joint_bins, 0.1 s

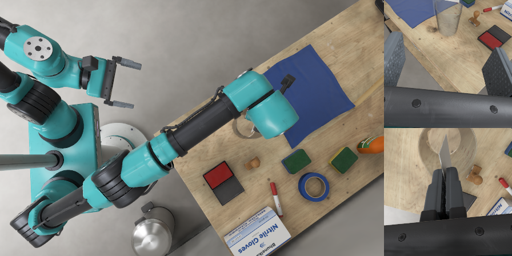R joints -30 60 31 -16 84 146, 784 46 1183, 21 15 -97, 88 -46 12, 2. L joints -28 -12 128 79 -19 79, 432 151 1259, 92 -26 -28, -31 -94 -15, 94. Camera 558 -45 1856, 3 11 -99, 99 -12 1

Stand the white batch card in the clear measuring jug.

129 125 141 128 119 130 15 128 128 128 128 128 128 254
